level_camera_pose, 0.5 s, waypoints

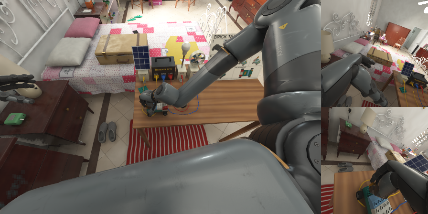R -75 538 320, -5 100 0, -76 -4 65, 6, tips 17 35 123, 25 59 124, 6 56 124, -14 43 56. L -473 310 253, 70 59 41, 51 -1 -86, 96, tips 17 13 122, 29 -106 123, 6 -107 125, -18 -107 121. Camera 634, 0 86 50, 100 0 0
R481635330495600500424496565006t500500500i500500500m500500500r500500500 L382577313570559541551499414096t500500500i500500500m500500500r500500500

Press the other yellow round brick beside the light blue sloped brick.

R481638330495600500424496565000t502514496i499491497m500494497r500499500
